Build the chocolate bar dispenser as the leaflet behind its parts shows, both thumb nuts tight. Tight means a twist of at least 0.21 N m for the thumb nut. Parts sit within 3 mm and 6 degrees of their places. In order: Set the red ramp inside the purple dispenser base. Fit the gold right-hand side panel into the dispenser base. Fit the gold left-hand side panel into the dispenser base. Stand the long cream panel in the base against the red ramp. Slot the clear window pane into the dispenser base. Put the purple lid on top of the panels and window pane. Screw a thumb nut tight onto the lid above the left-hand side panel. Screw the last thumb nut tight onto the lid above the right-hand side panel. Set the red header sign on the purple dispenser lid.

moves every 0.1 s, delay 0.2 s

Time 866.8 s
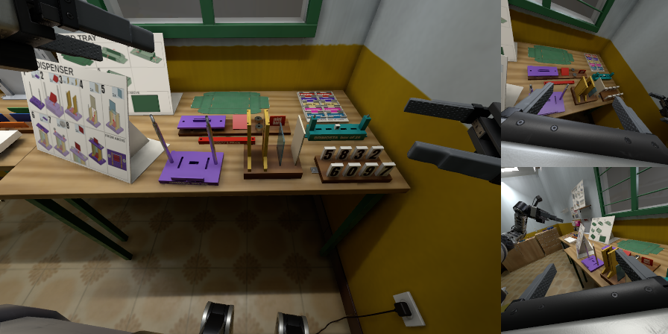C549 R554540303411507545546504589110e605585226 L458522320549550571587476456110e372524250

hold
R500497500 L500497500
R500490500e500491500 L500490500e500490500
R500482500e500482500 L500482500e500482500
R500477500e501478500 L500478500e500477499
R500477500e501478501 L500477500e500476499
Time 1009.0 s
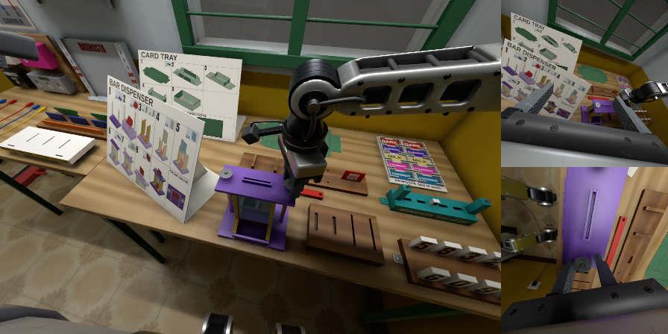C549 R522587310502600501466500594038e589519291 L432521310549550571587476456110e381561259

R500500500499448500500
R500500500500448500500
R500500501500449500500e502500499
R500500500499449500500
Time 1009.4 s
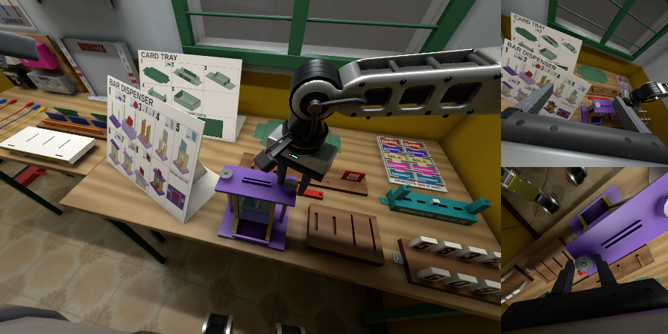C549 R522587310502600501409501542038e590521291 L432521310549550571587476456110e381561259

R500500500499448500500
R500500500499448500500
R500500500499448500500
R500500500500448500500e499499500
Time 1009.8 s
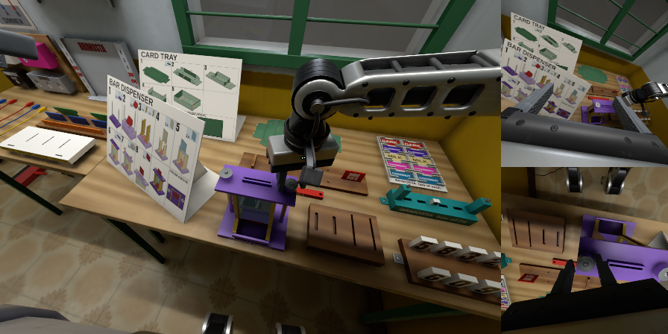C549 R522586310501600501406501466038e590522291 L432521310549550571587476456110e381561259

R500500500500458500500
R500500500500479500500
hold
hold
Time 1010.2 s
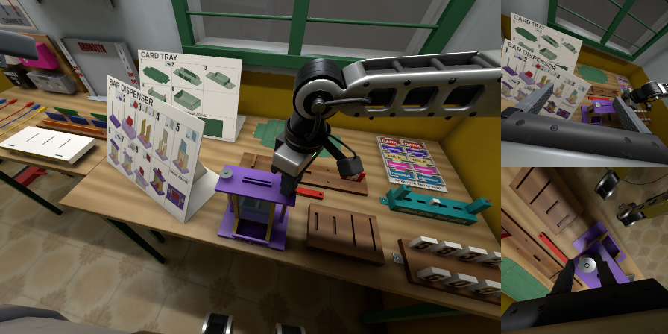C549 R522586310500600501439501420038e591522291 L432521310549550571587476456110e381561259

R500500499500500500462
hold
hold
R501500502
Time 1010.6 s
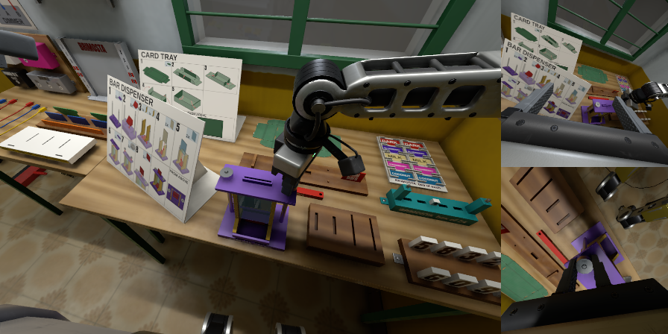C549 R521586310500600501441501419027e591522291 L432521310549550571587476456110e381561259

R501500502500503499500
R501500502500520500500
R501500502501540500500
R501500502501550499500
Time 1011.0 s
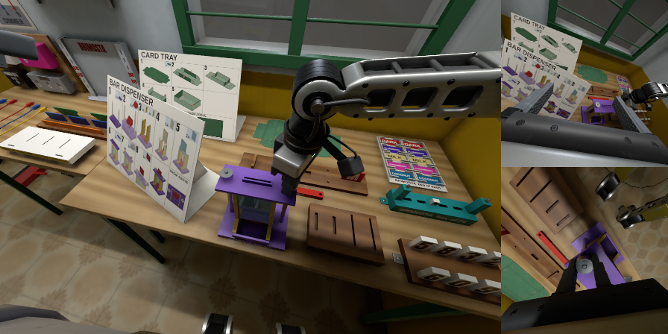C549 R521586310500600501432500427027e591522291 L432521310549550571587476456110e381561259

R501500503501553500500
R502500503501553500500
R502500503501553499500e499494500
R502500502502553499500
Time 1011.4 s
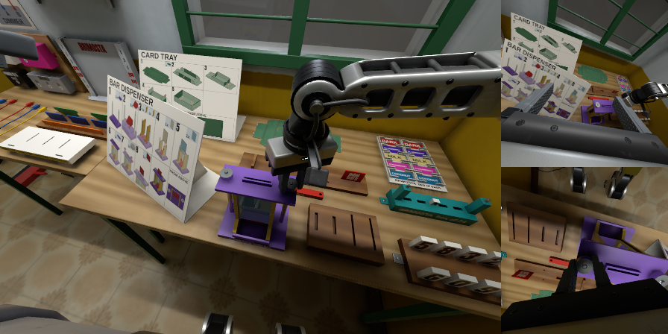C549 R521586310501600501400501494027e590522291 L432521310549550571587476456110e381561259

R502500503502553499500
R502500503502553499500
R502500503502553499500
R502500503502553500500e498496500
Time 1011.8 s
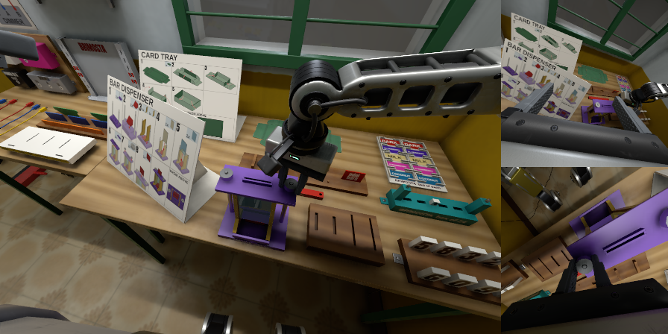C549 R521587310502600500419501559027e590520291 L432521310549550571587476456110e381561259

R502500503501553500500
R502500503501553499500
R502500502502553499500
R502500502502553499500e500493499
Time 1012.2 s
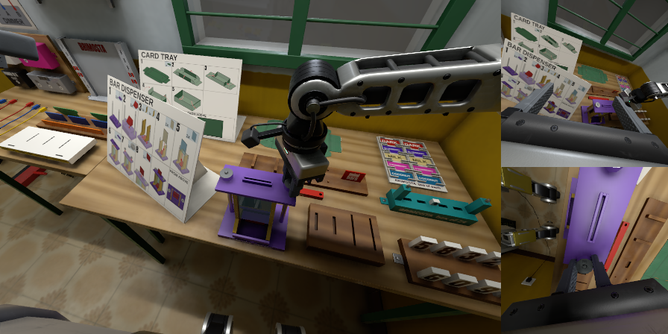C549 R521587309502600499494501600027e589519291 L432521310549550571587476456110e381561259

R502500503501553499500
R502500503501553499500
R502500502502553499500
R502500502502553499500
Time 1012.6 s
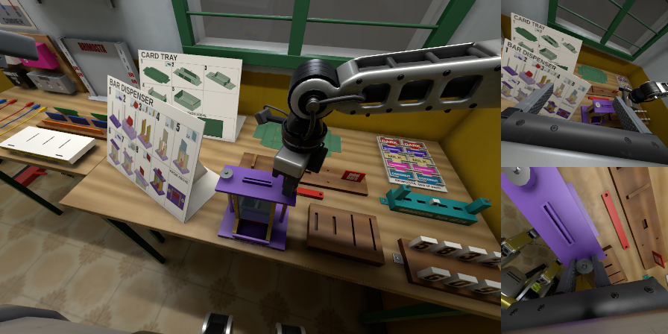C549 R521587309501600498566500575027e589518291 L432521310549550571587476456110e381561259

R502500502501553499500e499493499
R502500502501553499500
R502500502501553499500
R502500502501553498500
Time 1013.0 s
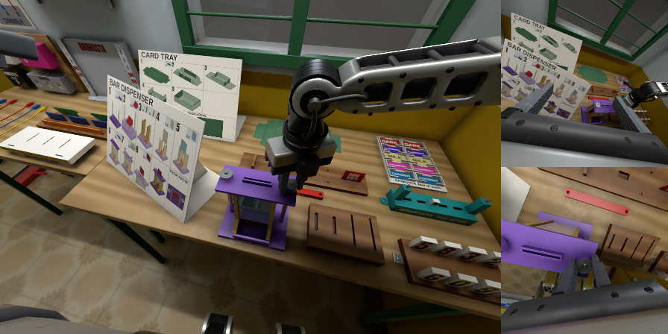C549 R521587309500600498600500506027e589516291 L432521310549550571587476456110e381561259

R502500503501553498500
R502500502501553499500
R501500502501553499500
R501500503501553499500e497491499
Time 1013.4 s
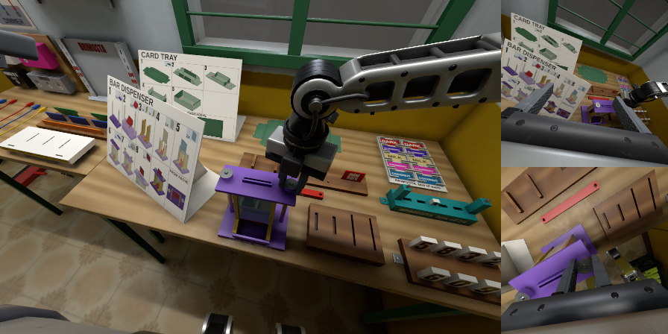C549 R521587309500600499575499433027e589514290 L432521310549550571587476456110e381561259

R501500503501551499500
R501500503501534499500
hold
hold
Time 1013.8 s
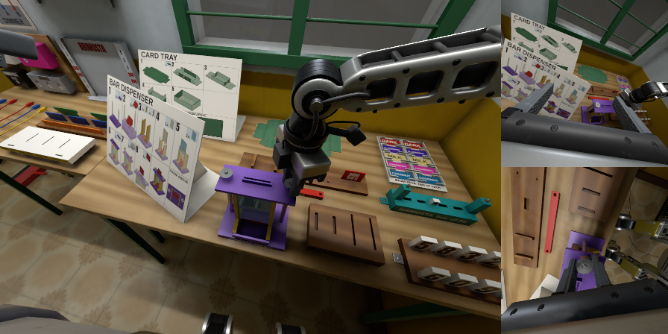C549 R521587309500600499517499402027e588512290 L432521310549550571587476456110e381561259

hold
R500500500500500500500
hold
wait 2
R500500501500500500511
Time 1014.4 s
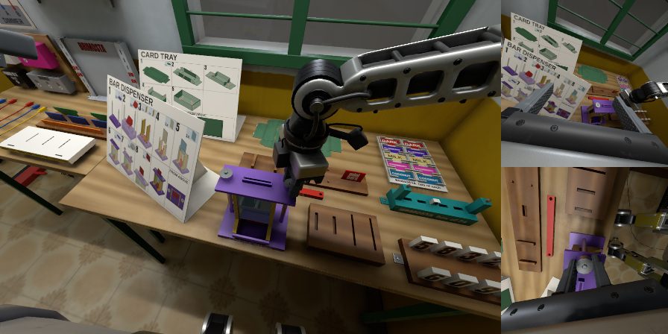C549 R521587309500600499516499401027e588511290 L432521310549550571587476456110e381561259

hold
hold
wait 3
R500500500500494500500
R501500501500475500500
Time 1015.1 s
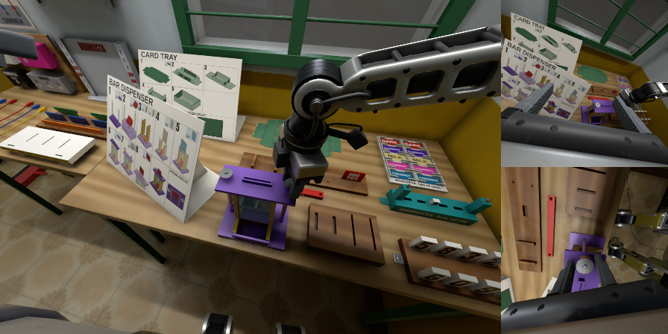C549 R521587310500600499516499401038e588512290 L432521310549550571587476456110e381561259

R501500501500457500500
R501500501500450500500
R500500501500448500500
R500500500500448500500
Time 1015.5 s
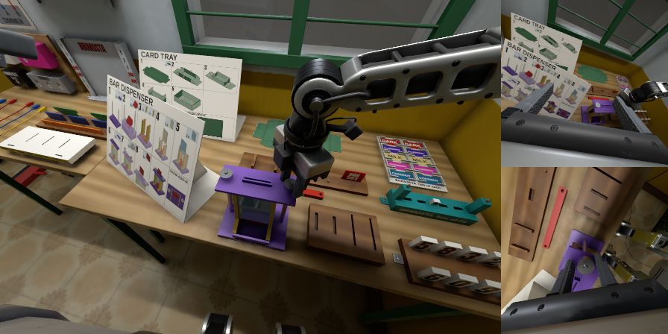C549 R522587310500600499557499418038e589514290 L432521310549550571587476456110e381561259

R500500499499448500500e499502501
R500500500499448500500
R500500500500449500500
R500500500500449500500
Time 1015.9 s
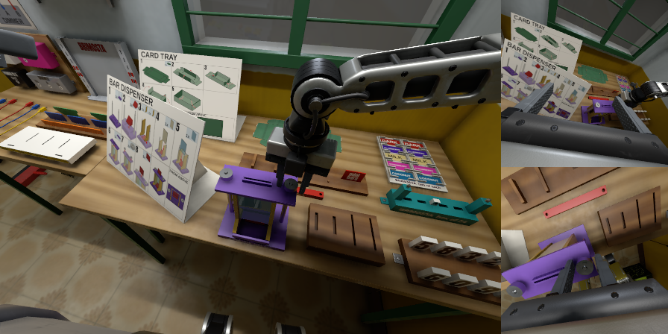C549 R522587310501600498598499482038e588516291 L432521310549550571587476456110e381561259

R501500500500448500500
R501500500499448500500
R500500500499448500500e498502501
R500501500500448500500
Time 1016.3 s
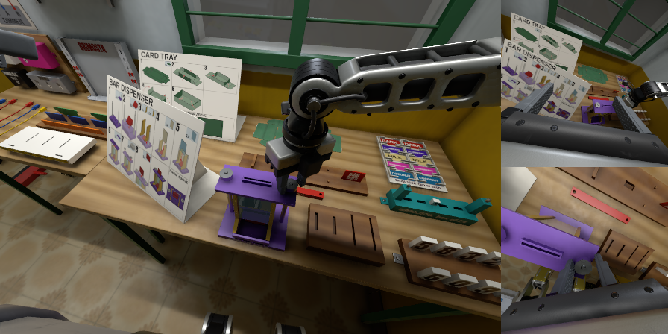C549 R522587310502600499587499549038e589517291 L432521310549550571587476456110e381561259

R500500500500448500500
R500500500499449500500
R500500501499449500500
R500500501499448500500e500500500
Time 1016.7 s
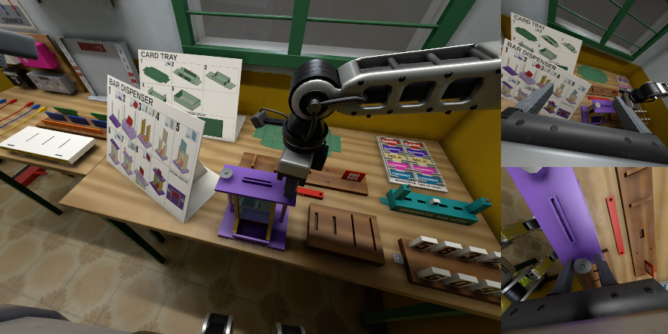C549 R522587310502600500518499598038e589519291 L432521310549550571587476456110e381561259

R500500500500448500500
R500500500500448500500
R500500500499448500500
R500500500499449500500
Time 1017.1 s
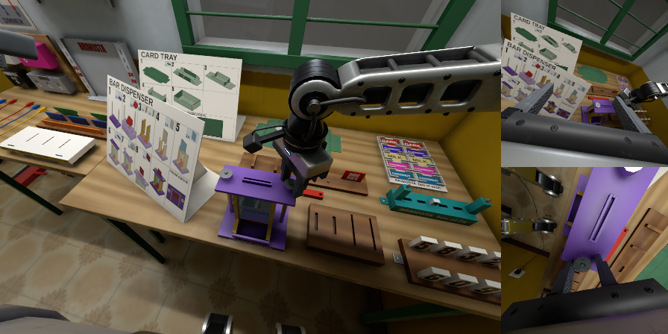C549 R522587310502600501443500582038e590520291 L432521310549550571587476456110e381561259

R500500500500449500500
R500500500500448500500e499501500
R500500500499448499500
R499500500499448500500
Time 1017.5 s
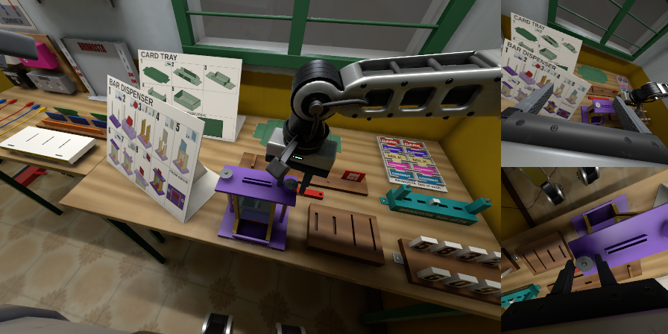C549 R522587310501600502404501528038e590521291 L432521310549550571587476456110e381561259

R499500500499448500500
R500500500499448500500
R500500500500455500500e499498500
R500500500500475500500
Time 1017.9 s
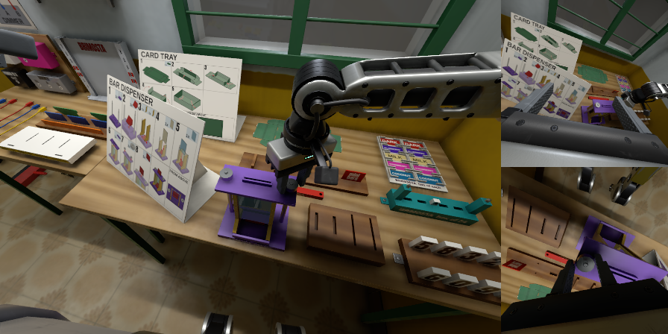C549 R522586310500600501418501443038e591523291 L432521310549550571587476456110e381561259

R500500500500492500500
hold
hold
R500500499500500500462
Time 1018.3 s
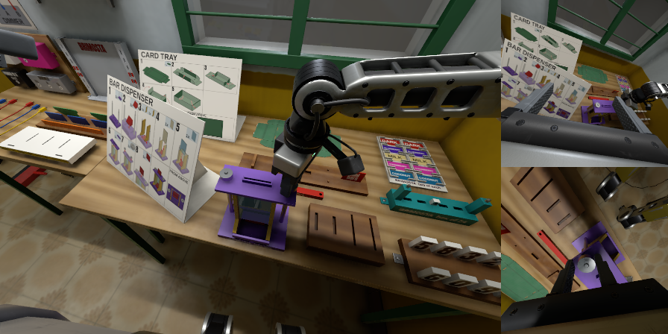C549 R522587310500600501441501419038e591522291 L432521310549550571587476456110e381561259

hold
R500500500
hold
R501500502500507500500
R501500502500527500500
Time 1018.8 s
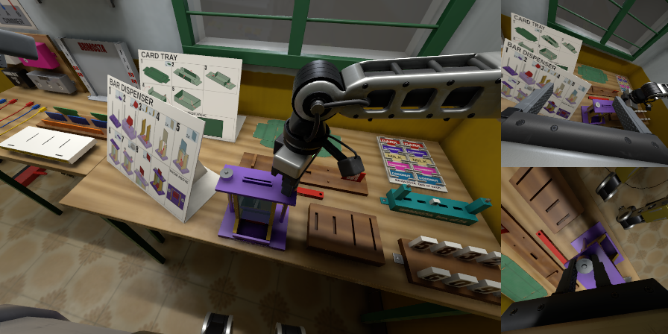C549 R521587310500600501441500419027e591522291 L432521310549550571587476456110e381561259

R502500502501544499500
R502500502501551499500
R502500502501553500500
R502500502501553500500
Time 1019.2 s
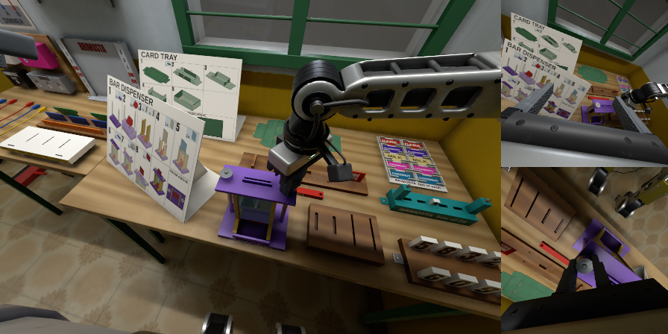C549 R521587310500600501417501445027e590522291 L432521310549550571587476456110e381561259

R502500502501553499500e499495500
R502500503501553499500
R502500503502553499500
R502500503502553499500
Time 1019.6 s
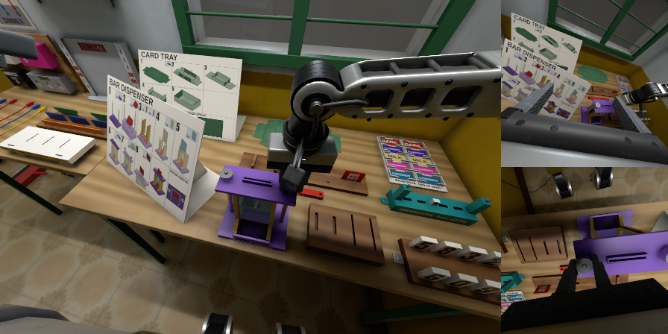C549 R521587310501600501402501520027e590521291 L432521310549550571587476456110e381561259

R502500503501553499500
R501500503501553500500e498494500
R501500502502553499500
R501500502502553499500
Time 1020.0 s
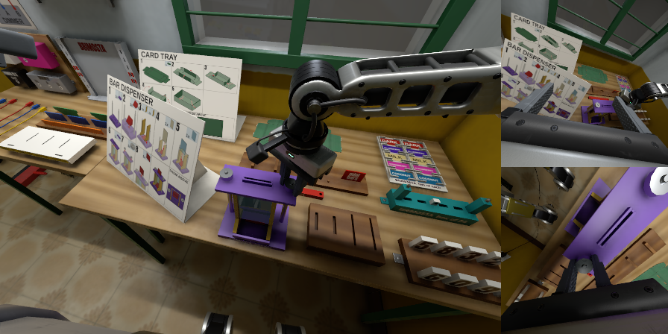C549 R522587310502600500453501588027e589520291 L432521310549550571587476456110e381561259

R501500503502553499500
R501500503502553500500
R501500503502553500500
R501500503502553499500e498494500
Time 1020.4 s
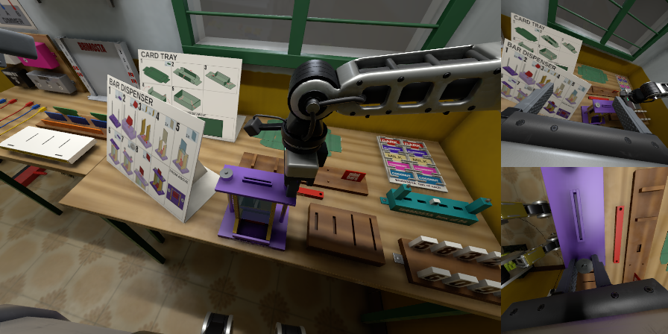C549 R521587309502600499530500595027e589519291 L432521310549550571587476456110e381561259

R501500503502553499500
R501500503502553499500
R501500503501553499500
R501500503501553499500e499493499
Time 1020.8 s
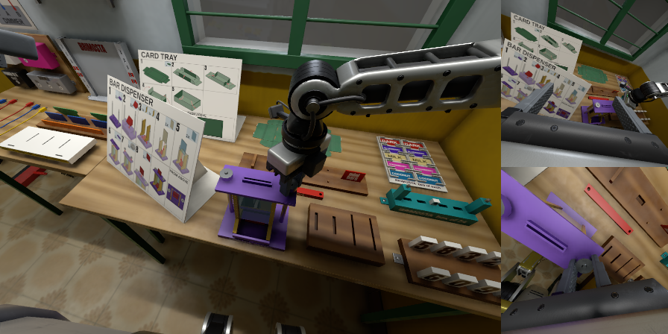C549 R521587309502600498589499546027e589517291 L432521310549550571587476456110e381561259

R501500503502553499500
R501500503502552499500
R501500503501552499500
R501500503501553499500
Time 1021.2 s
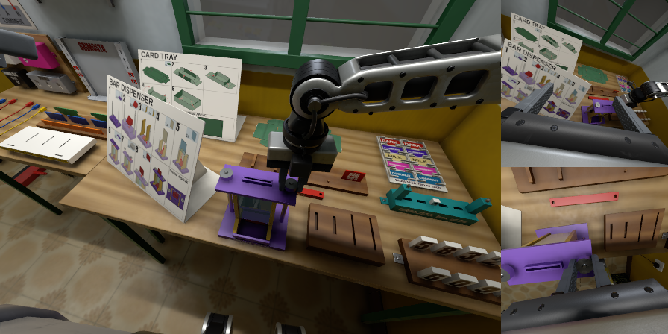C549 R521587309500600498598499479027e589515291 L432521310549550571587476456110e381561259

R501500503501553499500
R501500503501553499500e498491499
R502500503501547499500
R502500502501527499500
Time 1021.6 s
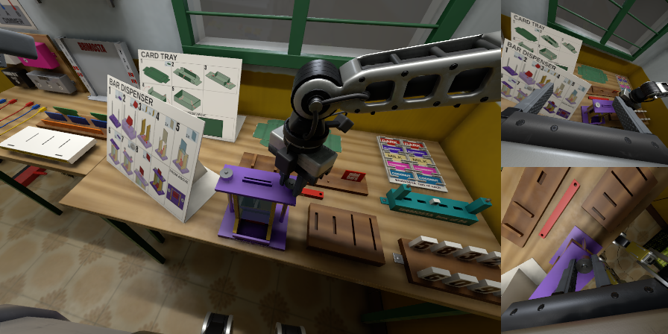C549 R521587309499600498547499412027e588513290 L432521310549550571587476456110e381561259

hold
R502500503501502499500
hold
hold
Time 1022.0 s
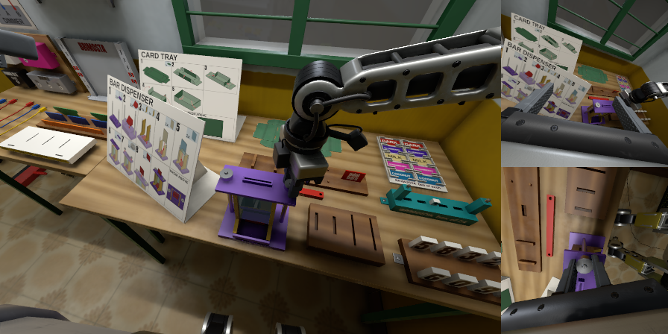C549 R521587309499600499515499401027e588512290 L432521310549550571587476456110e381561259

R500500500500500500500
hold
hold
hold
R500500500500500500511
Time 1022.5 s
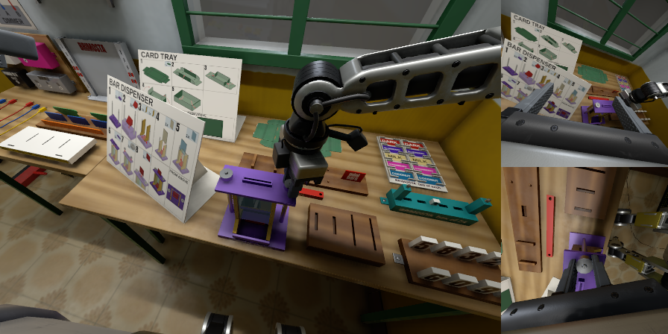C549 R521587309499600499515499401027e588512290 L432521310549550571587476456110e381561259

hold
hold
hold
R500500501500497500500
R501500502501479499500
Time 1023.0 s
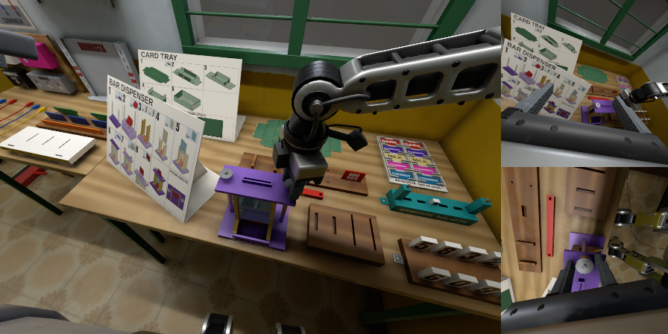C549 R521587309499600499515499401038e588512290 L432521310549550571587476456110e381561259

R502500502500459499500
R501500501499450500500
R500500500499448500500
R500500500500448500500
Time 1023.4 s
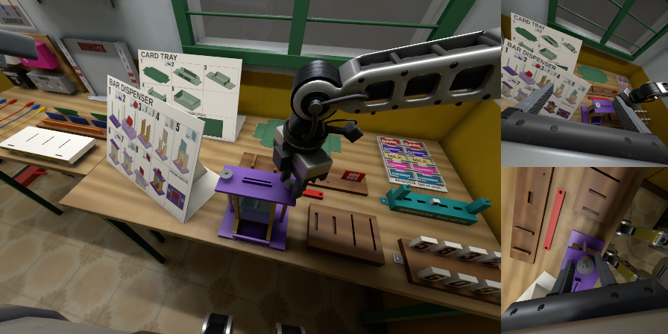C549 R522587310501600499554499416038e588514290 L432521310549550571587476456110e381561259

R500500500500448500500e501501500
R501500500499448500500
R500500500499448500500
R500500500499449500500
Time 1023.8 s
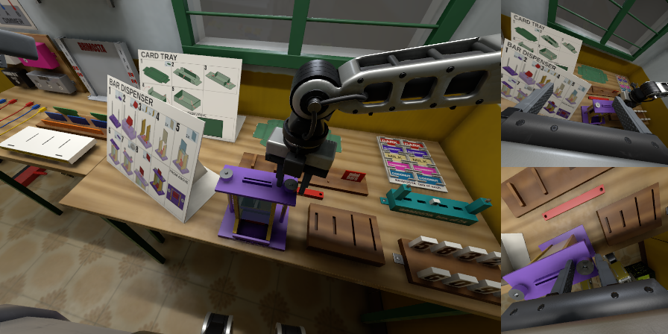C549 R522587310501600499598499478038e588516291 L432521310549550571587476456110e381561259

R500500500499449500500
R500500500500448500500
R500500500500448500500e501501500
R500500500499448500500
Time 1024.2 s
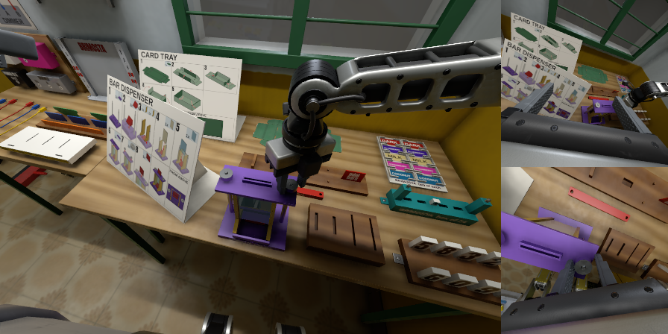C549 R522587310502600499585498553038e589518291 L432521310549550571587476456110e381561259

R500500500499448500500
R500500500499448500500
R500500500499448500500
R500500500499449500500e500501500
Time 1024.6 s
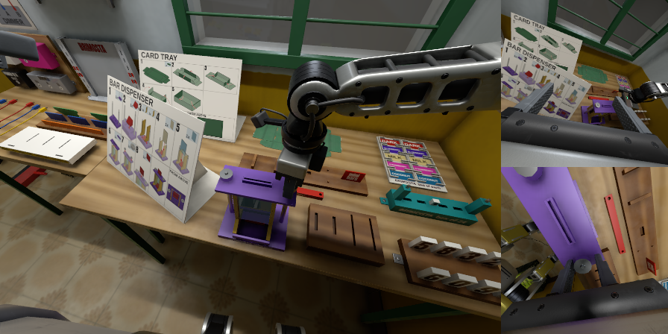C549 R522587310503600500521499598038e589519291 L432521310549550571587476456110e381561259

R500500500499449500500
R500500501499448500500
R500500501499448500500
R500500500500448500500
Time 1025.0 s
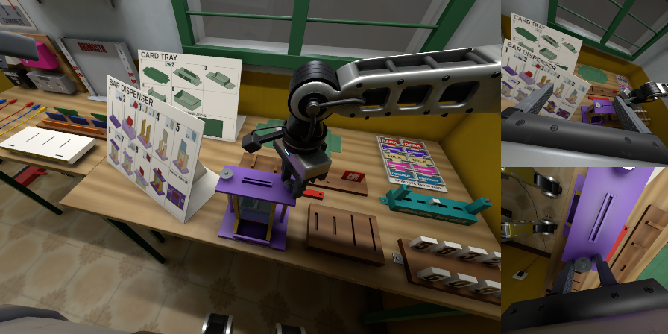C549 R522587310503600501446501584038e589520291 L432521310549550571587476456110e381561259

R500500500500448500500e502500499
R500500500499449500500
R500500500499449500500
R500500500499448500500
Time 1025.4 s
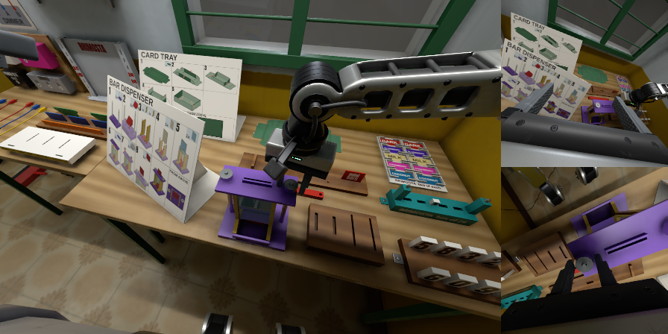C549 R522587310502600502405501531038e590521291 L432521310549550571587476456110e381561259

R500500500499448500500
R500500500499448500500e499499500
R500500500500452500500
R499500500500470500500
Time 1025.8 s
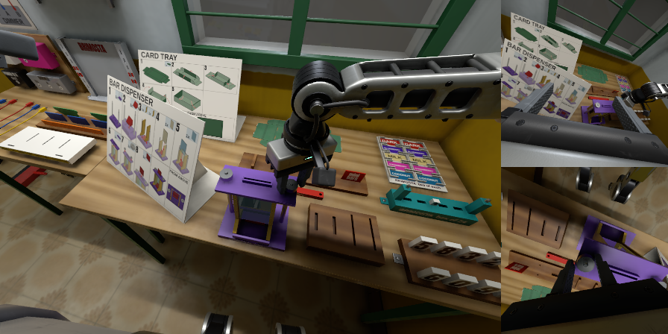C549 R522587310500600501411501455038e591523291 L432521310549550571587476456110e381561259

hold
hold
R500500500500500500500
R500500500500500500462
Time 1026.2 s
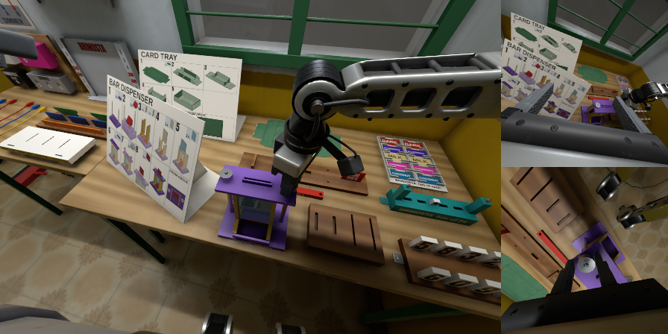C549 R522587310500600501440501420038e591522291 L432521310549550571587476456110e381561259

hold
R501500500
hold
R502500502500512500500
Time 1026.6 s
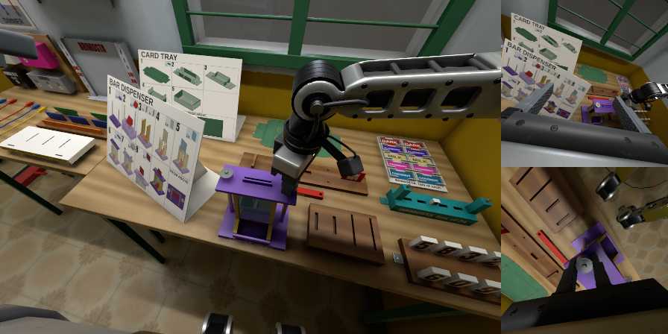C549 R521587310500600501441501420027e591522291 L432521310549550571587476456110e381561259

R502500502500533500500
R502500502501547500500
R502500501501552500500
R502500502501553500500
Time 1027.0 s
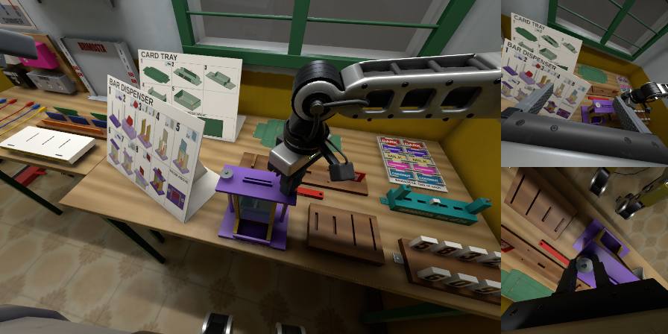C549 R521587310500600501414501450027e590522291 L432521310549550571587476456110e381561259

R502500502501553499500e499494500
R501500502501553499500
R501500502501553499500
R501500502501553499500
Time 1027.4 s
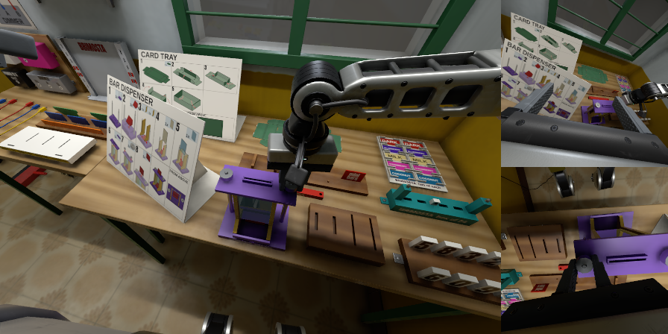C549 R521587310501600501403501526027e590521291 L432521310549550571587476456110e381561259

R501500502501553499500
R501500502502553499500
R501500502502553499500e499494500
R501500502501553500500
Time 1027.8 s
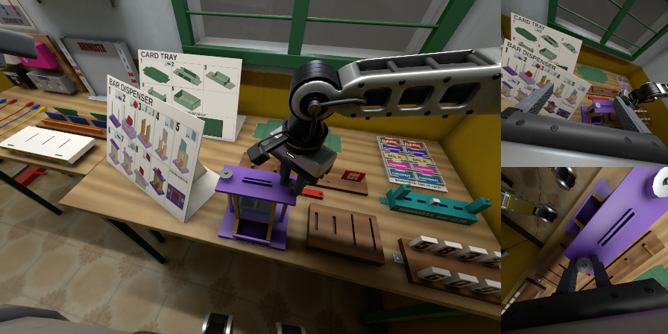C549 R522587310502600500442501581027e589520291 L432521310549550571587476456110e381561259

R500500502501553500500
R500500502502553500500
R500500502502553500500e498496500
R500500502502553499500
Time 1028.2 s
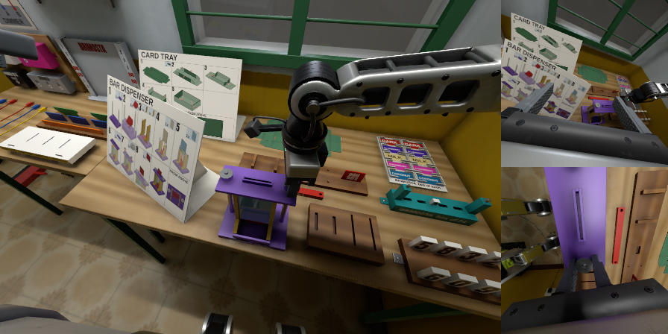C549 R522587309502600499526500597027e589519291 L432521310549550571587476456110e381561259

R500500503502552499500
R500500503502552500500
R501500503502553500500e499493499
R501500503502553499500
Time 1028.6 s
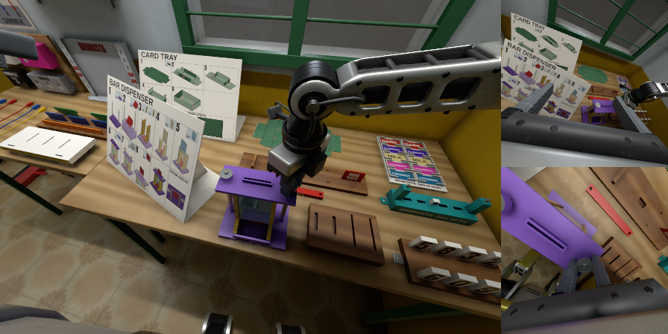C549 R522587309502600498581500559027e589518291 L432521310549550571587476456110e381561259

R501500503501553499500
R501500503501553499500
R501500503502553499500
R501500503502553499500
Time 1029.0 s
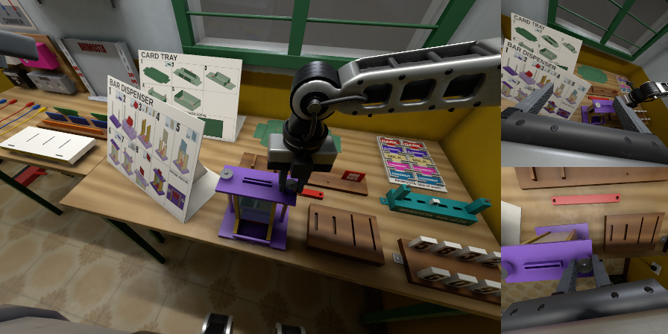C549 R521587309500600498597499474027e589516291 L432521310549550571587476456110e381561259

R501500503501553499500e498492499
R501500503501553499500
R502500503501553499500
R502500503501541499500
